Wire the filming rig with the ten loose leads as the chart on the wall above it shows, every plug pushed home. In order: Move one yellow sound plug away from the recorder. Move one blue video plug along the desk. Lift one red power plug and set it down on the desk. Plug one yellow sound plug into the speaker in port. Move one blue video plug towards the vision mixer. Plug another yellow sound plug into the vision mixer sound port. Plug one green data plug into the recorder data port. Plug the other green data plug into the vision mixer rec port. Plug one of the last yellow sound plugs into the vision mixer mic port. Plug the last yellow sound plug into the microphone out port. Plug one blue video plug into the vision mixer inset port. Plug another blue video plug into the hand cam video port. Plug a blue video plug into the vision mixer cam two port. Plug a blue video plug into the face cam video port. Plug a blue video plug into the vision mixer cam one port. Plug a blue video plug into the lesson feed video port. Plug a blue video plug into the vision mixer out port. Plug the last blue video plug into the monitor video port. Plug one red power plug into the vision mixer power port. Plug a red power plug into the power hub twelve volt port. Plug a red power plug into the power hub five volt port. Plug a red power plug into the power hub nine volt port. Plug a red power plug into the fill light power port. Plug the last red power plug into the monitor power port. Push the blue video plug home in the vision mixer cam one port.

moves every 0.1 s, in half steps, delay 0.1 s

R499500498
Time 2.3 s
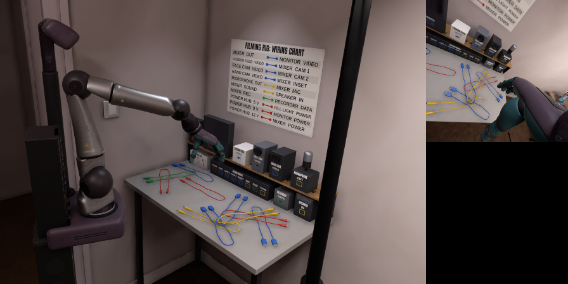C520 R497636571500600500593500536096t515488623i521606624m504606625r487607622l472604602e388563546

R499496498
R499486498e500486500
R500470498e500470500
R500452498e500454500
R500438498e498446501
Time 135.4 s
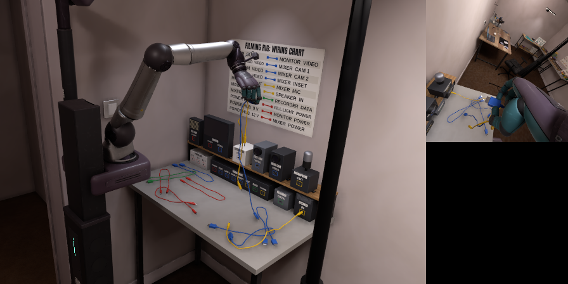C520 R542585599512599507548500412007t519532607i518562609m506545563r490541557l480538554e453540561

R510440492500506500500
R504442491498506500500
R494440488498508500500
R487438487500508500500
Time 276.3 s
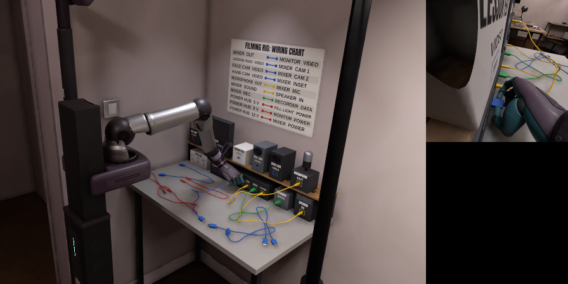C520 R542710667538588529560501420006t515534606i518564609m506545563r490542557l480538554e489599618

R495500495
hold
hold
hold
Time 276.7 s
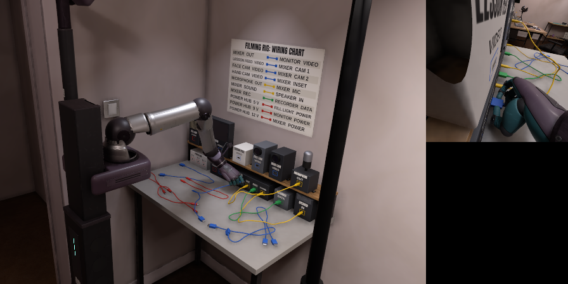C520 R542710667537588529560501420006t516533606i518563609m506545563r490542557l480538554e489598618

hold
Rt503510494i503481488m500499509r500498506l499501505
Rt501493502i498503498
Rt501492502i498504498
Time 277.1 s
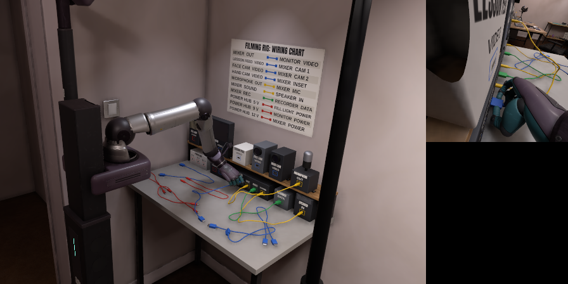C520 R542710667537588529559501420006t517533606i519563609m506544567r490541560l479538556e489598618

Rt501493501i498505498m500499505r500500502l501501502
Rt500498499r500500502
Rt500502499i500500501m500500502r500500502
Rr500500502
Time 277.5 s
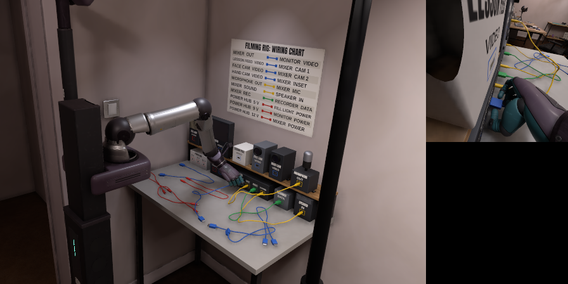C520 R542710667537588529559501420014t518526607i517567607m506543574r490540564l479539559e489598618

Rr500500502
Ri500499500
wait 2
R497496495
R494490492
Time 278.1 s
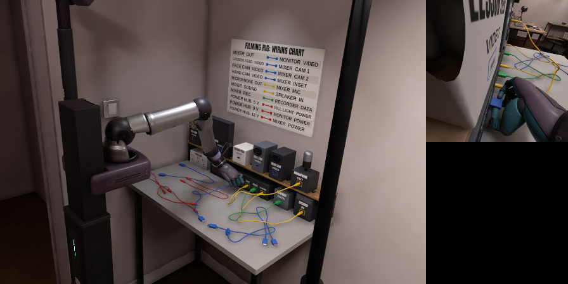C520 R542710667537588528559501419012t518528607i517566608m506544574r490540566l479539559e489598618

R485480484
R473470473500502500500
R454462452500512502500
R436460430500524502500
